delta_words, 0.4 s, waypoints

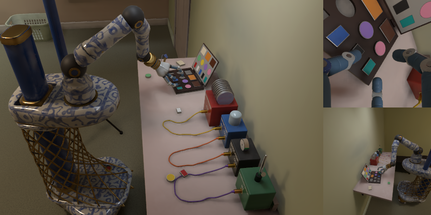R 87 933 1357, 75 66 6, 43 -41 -80, 55, tips 0 -36 146, 31 18 147, -31 18 147. Base. Camera 1002, 0 65 76, 100 0 0

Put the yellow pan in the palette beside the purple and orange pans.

R right 2 up 9 near 147 cw 6 tipright 2 open 1t500500500i500500500m500500500 B500500500
